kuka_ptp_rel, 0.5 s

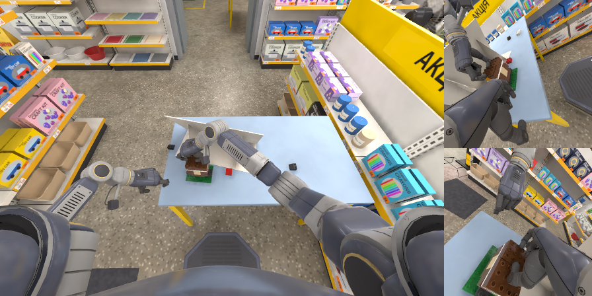R joints -8 40 -43 63 52 -66 -45, 458 136 879, 1 0 -100, 7 100 0, 20, tips 17 23 105, 17 71 106, 7 45 63, -10 43 56, -22 42 51. L joints 98 53 -111 94 87 -62 -75, 341 279 844, 1 0 -100, -34 94 0, 34, tips 15 -13 110, 15 -80 110, 6 -43 74, -10 -40 66, -21 -39 59. Torso joints 663. Base. Head 0 56. Camera 99 0 1513, 56 0 -83, 0 -100 0

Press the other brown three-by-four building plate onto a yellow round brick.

R: PTP_REL {A1 0.20, A2 0.23, A3 0.04, A4 2.29, A5 -0.67, A6 -1.14, A7 1.59}
R: GRIP(22.5)
R: SET_thumb({thumb_x -0.6, thumb_y -12.1, thumb_z 1.4})
R: SET_index({index_x -1.6, index_y 12.8, index_z 1.7})
L: PTP_REL {A1 0.28, A2 0.05, A3 -0.14, A4 0.26, A5 -0.06, A6 0.03, A7 0.00}
L: GRIP(33.8)
